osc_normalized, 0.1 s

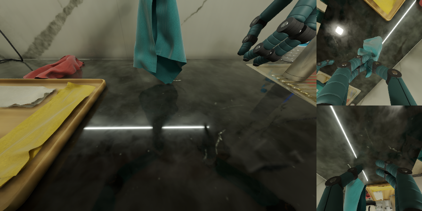R 418 -184 993, 6 33 -94, -99 17 0, 30, tips 0 -24 145, 12 23 146, -12 23 146. L 512 3 1136, 0 0 -100, 84 54 0, 0, tips 0 4 145, 12 -6 148, -12 -10 145. Base. Head 0 42. Camera 192 0 1053, 74 0 -67, 0 -100 0

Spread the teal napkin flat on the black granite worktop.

[0.000, 0.000, 0.000, 0.000, 0.000, 0.000, 0.52, 0.000, 0.000, 0.000, 0.000, 0.000, 0.000, 0.000, 0.000, 0.000, -0.001, 0.002, -0.003, 0.000, 0.001, 0.079, 1.00, 0.000, 0.000, 0.000, 0.000, 0.000, 0.000, 0.000, 0.000, 0.000, 0.000, 0.000, 0.000, 0.000, 0.000]
